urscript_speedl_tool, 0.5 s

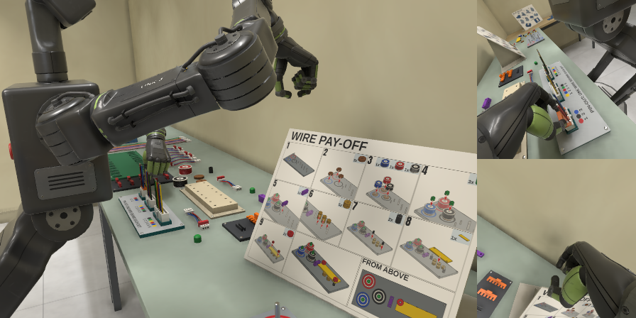R 121 98 906, 0 100 0, 91 0 42, 7, tips 17 31 107, 18 62 108, 7 44 74, -10 40 66, -21 39 60. L -301 365 1210, -25 96 -15, -41 3 91, 8, tips 17 -29 124, 18 -58 126, 7 -45 63, -10 -43 56, -22 -41 51. Base. Camera 424, -1 24 97, 100 5 0

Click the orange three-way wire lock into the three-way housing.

speedl(in_tool([0.000, 0.000, 0.000, 0.00, 0.00, 0.00]), a=5) # right
rq_move(235) # right
set_thumb([0.000, 0.000, 0.000]) # right
set_index([0.000, 0.000, 0.000]) # right
set_middle([0.000, 0.000, 0.000]) # right
set_ring([0.000, 0.000, 0.000]) # right
set_little([0.000, 0.000, 0.000]) # right
speedl(in_tool([0.001, 0.001, -0.004, 0.00, 0.00, 0.00]), a=5) # left
rq_move(220) # left
set_thumb([0.001, 0.045, 0.010]) # left
set_index([-0.003, -0.044, 0.014]) # left
set_middle([0.000, 0.000, 0.000]) # left
set_ring([0.000, 0.000, 0.000]) # left
set_little([0.000, 0.000, 0.000]) # left
set_base([0.000, 0.000, 0.000])
